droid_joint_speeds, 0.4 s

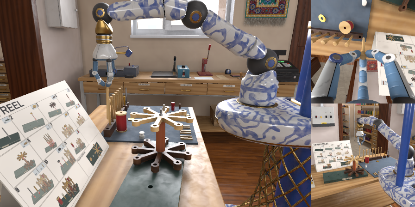R joints -16 54 -21 44 16 83 -65, 673 85 245, 1 -1 -100, 39 92 0, 10, tips 0 -15 146, 13 7 146, -9 5 146. Torso joints 584. Base. Camera 419 904 405, 7 -96 -28, -100 -7 0

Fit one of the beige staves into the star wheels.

[-0.29, -0.30, -0.05, 0.09, -0.03, 0.21, 0.26, 1.00, 0.000, 0.000, 0.000, 0.000, 0.000, 0.000, 0.000, 0.000, 0.000, -0.002, 0.000, 0.000, 0.000]
